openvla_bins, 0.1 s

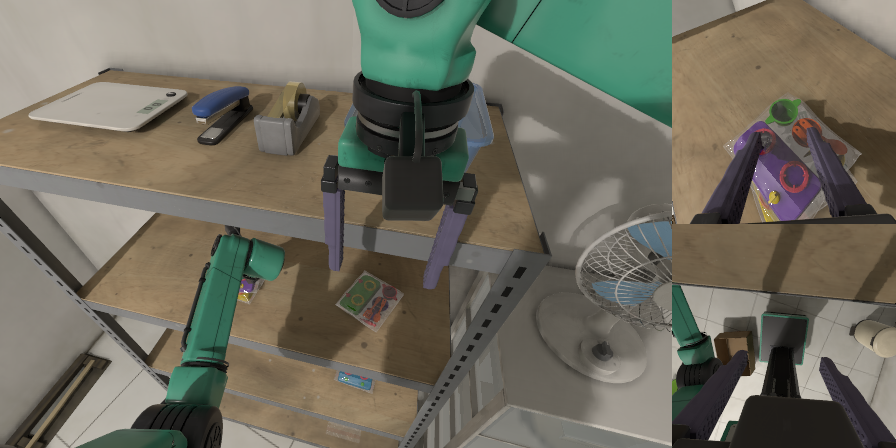R 45 40 303, 0 72 69, 97 16 -17, 80. L -253 107 773, -52 18 83, 68 -51 53, 50. Camera 656, 0 -72 -69

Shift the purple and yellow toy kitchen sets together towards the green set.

128 128 128 128 128 128 255 138 132 124 128 132 131 159
